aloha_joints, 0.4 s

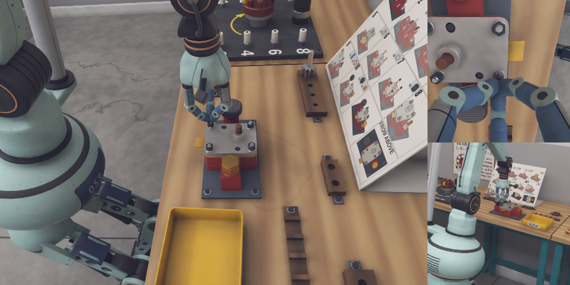R joints -5 -1 122 -1 48 -152, 346 31 919, 0 1 -100, -92 39 0, 0, tips 0 -7 147, 5 3 146, -6 3 146. Torso joints 162. Base. Camera 467 -460 1359, -16 67 -72, 98 17 -7
[-0.085, -0.025, 2.128, -0.016, 0.841, -2.651, 0.00, 0.000, -0.007, 0.147, 0.005, 0.003, 0.146, -0.006, 0.003, 0.146, 0.162, 0.000, 0.000, 0.000]

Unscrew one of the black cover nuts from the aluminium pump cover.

[-0.082, -0.024, 2.126, -0.010, 0.843, -1.706, 0.00, 0.000, -0.003, 0.145, 0.002, 0.001, 0.144, -0.002, 0.001, 0.144, 0.162, 0.000, 0.000, 0.000]
